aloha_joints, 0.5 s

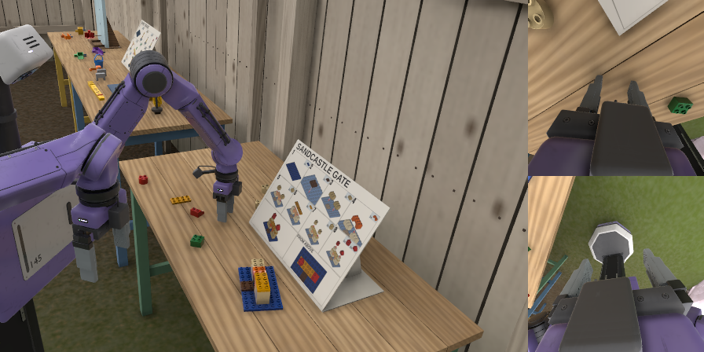R joints 152 40 68 116 -5 -110 103, 341 -109 1011, 0 0 -100, 0 -100 0, 94. L joints 153 8 -39 119 30 -41 -43, 359 475 766, 0 0 -100, 0 -100 0, 48. Torso joints 573. Base. Camera 779 -699 1551, -22 86 -46, 96 28 6
[2.664, 0.141, -0.672, 2.083, 0.517, -0.722, -0.751, 0.51, 2.646, 0.695, 1.186, 2.031, -0.090, -1.921, 1.794, 1.00, 0.573, 0.000, 0.000, 0.000]

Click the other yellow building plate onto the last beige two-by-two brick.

[2.705, 0.257, -0.995, 2.077, 0.581, -0.756, -0.714, 0.51, 2.647, 0.696, 1.186, 2.032, -0.090, -1.922, 1.794, 1.00, 0.573, 0.000, 0.000, 0.000]
